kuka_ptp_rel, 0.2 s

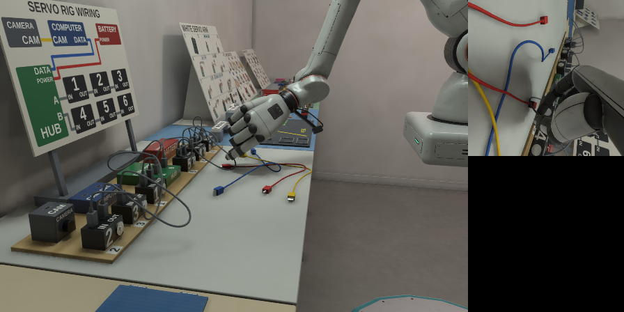R joints 1 33 128 -32 -54 -35, 659 103 44, 78 -10 -61, 13 99 0, 0, tips 29 60 174, 31 82 176, 8 53 98, -14 52 85, -30 52 79. Torso joints 584. Base. Camera 407 1161 344, 22 -94 -28, -97 -23 1

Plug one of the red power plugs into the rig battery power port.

SET_thumb({thumb_x 0.6, thumb_y 3.6, thumb_z -1.2})
SET_index({index_x 0.0, index_y 2.1, index_z 0.7})
